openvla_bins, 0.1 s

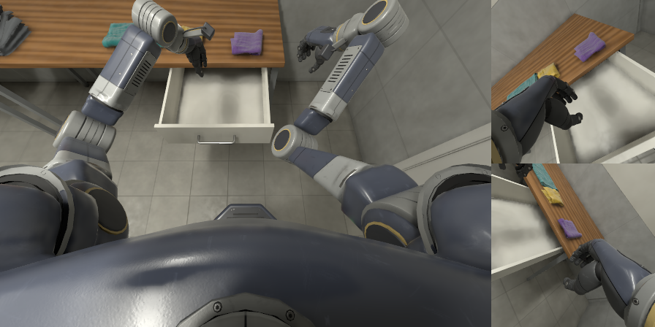R 202 -331 570, -1 18 98, -54 -83 15, 37, tips 15 21 124, 20 73 125, 4 73 125, -13 73 122, -27 75 109. L -152 -334 604, 9 36 93, -7 93 -36, 31, tips 15 -24 125, 21 -70 126, 4 -70 126, -12 -71 122, -27 -73 110. Base. Head 0 69. Camera 1379, 0 -36 -93

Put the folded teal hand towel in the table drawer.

126 117 117 134 129 132 98 128 128 128 128 128 128 128 128 128 128 128 128 128 128 128 128 128 128 128 128 128 83 128 128 128 128 128 128 128 128 128 128 128 128 128 128 128 128 128 128 128 128
